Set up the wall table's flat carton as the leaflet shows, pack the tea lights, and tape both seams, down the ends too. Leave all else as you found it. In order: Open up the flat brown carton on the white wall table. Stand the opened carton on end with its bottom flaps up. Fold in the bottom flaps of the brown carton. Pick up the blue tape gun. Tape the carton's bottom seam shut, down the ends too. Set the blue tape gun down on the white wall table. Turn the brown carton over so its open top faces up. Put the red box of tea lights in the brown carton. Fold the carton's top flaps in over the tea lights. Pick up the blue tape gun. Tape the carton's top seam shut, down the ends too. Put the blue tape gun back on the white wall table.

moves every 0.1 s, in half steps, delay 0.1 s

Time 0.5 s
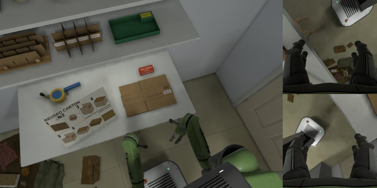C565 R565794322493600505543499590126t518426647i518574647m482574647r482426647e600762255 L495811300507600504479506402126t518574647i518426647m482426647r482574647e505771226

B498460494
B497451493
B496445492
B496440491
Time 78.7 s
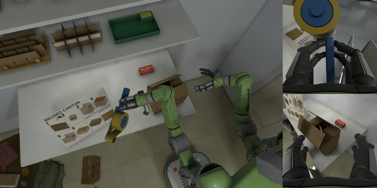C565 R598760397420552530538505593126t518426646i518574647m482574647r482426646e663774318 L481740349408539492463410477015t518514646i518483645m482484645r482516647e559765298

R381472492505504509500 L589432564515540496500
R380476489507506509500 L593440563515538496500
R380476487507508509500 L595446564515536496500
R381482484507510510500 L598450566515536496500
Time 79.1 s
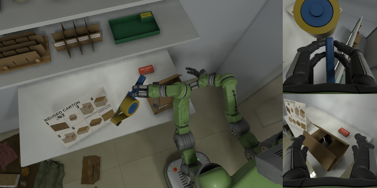C565 R573756396419547534540505591126t518426646i518574647m482574647r482426646e653773320 L500728363412542521454414479015t518514646i518483645m482484645r482516647e565760300

R382488482509510510500 L602454564517534495500
R394500480511512509500 L606462565517532495500
R420516483512516507500 L608468565517528493500
R451536487510514505500 L612474564516526491500
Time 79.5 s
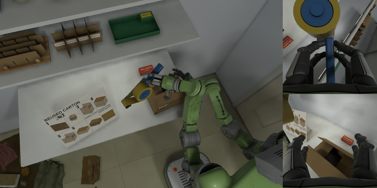C565 R550754393419541542547502588126t518426646i518574647m482574647r482426646e642773318 L520719378421541546446418480015t518514646i518483645m482484645r482516647e573756303

R474558491505508505500 L613478561518522491500
R491568492504502505500 L617486560518520489500
R500564492504500507500 L617492558515518487500
R504552491507500510500 L617498558513516488500
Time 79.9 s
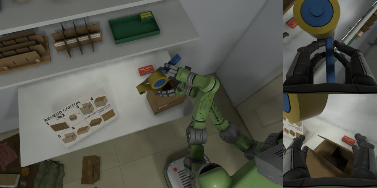C565 R545766391420536548551500586126t518426646i518574647m482574647r482426646e641780313 L544716392432540562437425479015t518514646i518483645m482484646r482516647e581752306

R504550491507500509500 L617504554513514486500
R502548493504500507500 L616510550513512486500
R501542496502500508500 L616516550512510484500
R501544498502500508500 L616524548510508485500
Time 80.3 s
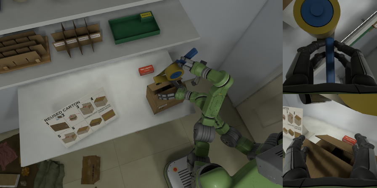C565 R545774390418529549551499586126t518426646i518574647m482574646r482425646e645787309 L568718404442540571428434479015t518515646i518483645m482484646r482516647e591749308

R501542498502500508500 L617530544508506485500
R503544495502500508500r500501501 L615536538506504486500
R502544493502500508500 L612540535507502488500
R502542493 L609548533505498488500
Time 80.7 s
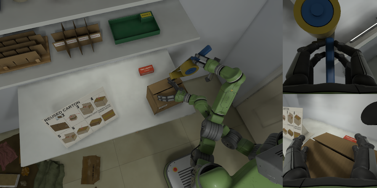C565 R546780390417523550552500586126t518426646i518574647m482574646r482427647e648791306 L592725413449542575421444478015t518515646i518483645m482484646r482516647e601747310

R501532496500500500500 L604558528504496491500
Rm500499501r500498499 L597566526502494493500
L588578523499490498500
Rr500497499 L569578516499488502500
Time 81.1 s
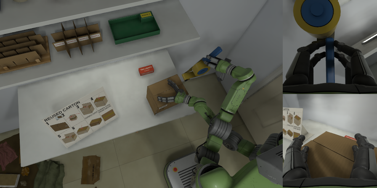C565 R546782389417521551552500585126t518426646i518574647m482574647r482428647e649793305 L613738420449544574418449473015t518515646i518483645m482484646r482516647e611745312

Rm500499500 L544576508498486507500
R498520499r500497499 L520556505498488507500
Rr500497498 L504528501497492505500
hold
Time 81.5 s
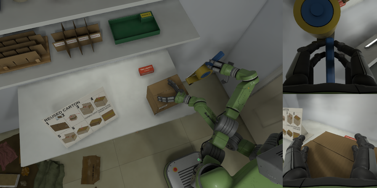C565 R546782389417520551553500585126t518426646i518574647m482573647r482427647e649793305 L622752422440542568423445466015t518515646i518483645m482484646r482516647e619742315

hold
L497496497500502500500
Rm500500499
Rm500499500r500496499
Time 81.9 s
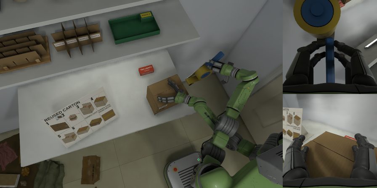C565 R546782389417521551552500585126t518426646i518574647m482574647r482427647e649793305 L621752422440543568423445467015t518515646i518483645m482484646r482516647e619742316

Rm500500501 L495510497501500504500
Rm500500501 L491536496502500506500
Rr500496498 L486558494501498510500
L481560493499498511500
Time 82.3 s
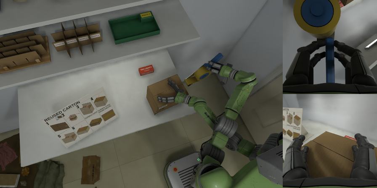C565 R546782389417521551552500585126t518426646i518574647m482574647r482427647e649793305 L621757422439541568425443466015t518515646i518483645m482484646r482516647e619745315

L483548492496502514500
L486530494488506518500
L490512495483508521500
Rm500501499r500495498 L492502494478510525500
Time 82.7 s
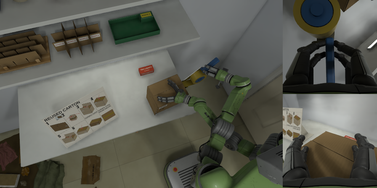C565 R546782389417521552553500585126t518426646i518574647m482574647r482427647e649793305 L618766421436537567432432473016t518514646i518483645m482485645r482516647e617752314

L493498496481510522500t500475486m501532483r501464479
L493498496487506514500m501530484r501464479
Li501537480m501529485r501463479
hold
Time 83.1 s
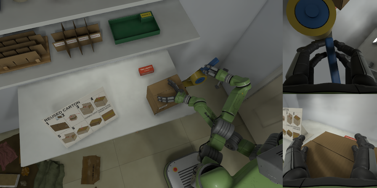C565 R546782389417520552553500585126t518426646i518574647m482573647r482426646e649793305 L618766421436538567436425482016t519514646i518483645m482487644r482518648e617752313

Rm500502499 L493494496504498501500i501536481m501528486r501463479
L493490498514492490500
L495480497518488484500
Rm500502500 L497468497513490488500t499474486i501536481m501529486r501462477
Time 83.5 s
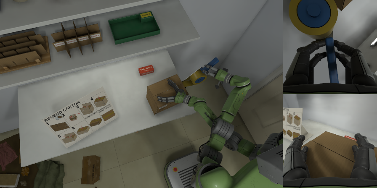C565 R546782389417521551552500585126t518426646i518574647m482574646r482426647e649793305 L617765421436538567432431474016t519514646i518483645m482486645r482517647e617752313

Rm500502500 L499460498505498496500i501536481m501531484r501463478
L499464496494504508500
L497474497488506516500i501537479m501532483r501464479
L495484497483510520500i501536480m501532483r501464479
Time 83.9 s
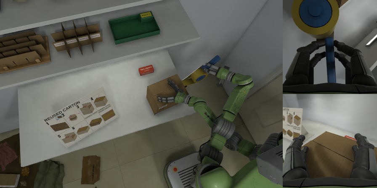C565 R546782389417521551552500585126t518426646i518574647m482574647r482426647e649793305 L618758421436537567433431474016t519514646i518482645m482485646r482516647e618748314

L493492498483510520500t499475486i501537480m501531483r501465480
hold
Li501537480m501530485r501463479
L491496496498500507500
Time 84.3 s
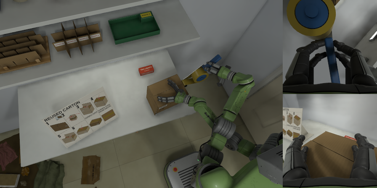C565 R546782389417520551552500585126t518426646i518574647m482573647r482426647e649793305 L618758421437538567436425482016t519513646i518482645m482486645r482518647e618748314

Rm500503499 L493496496504496501500i501537481m501529486r501463479
L493492496516490485500
L486480494525486472500
L476460488526490466500i501537481m501531484r501462478
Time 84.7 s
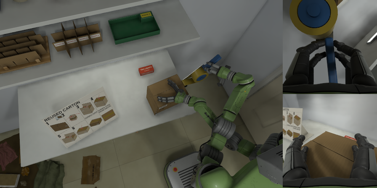C565 R546782389417521551552500585126t518426646i518574647m482574647r482426647e649793305 L617757420436538567431433473016t519513646i518482645m482485646r482516647e617748314

L463442481522494462500i501538479m501533482r501464478
L447432476519498459500i501537480m501533482r501465479
L431432470519500457500
L416438462520500455500
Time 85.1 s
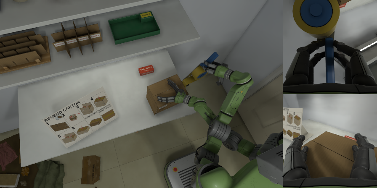C565 R546782389417521551552500585126t518426646i518574647m482574647r482426647e649793305 L609746417446544572417459462016t518513646i518482646m482484646r482515647e612751311

Rm500503498 L406446456522500452500i501538479m501534482r501465479
L402452457522500452500
Rr500495498 L405466459520500453500
L409484459517498458500
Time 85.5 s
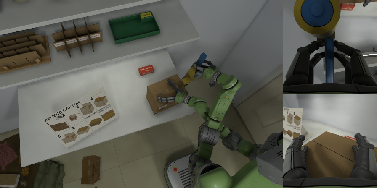C565 R546782389417521551552500585126t518426646i518574647m482574646r482426647e649793305 L591735409462548579409495459015t518514646i518483646m482484646r482515647e599757306

L416500462514500463500
L428508467512502469500
Rm500502500 L445510474510502478500i501537479m501534482r501466480
L466506485
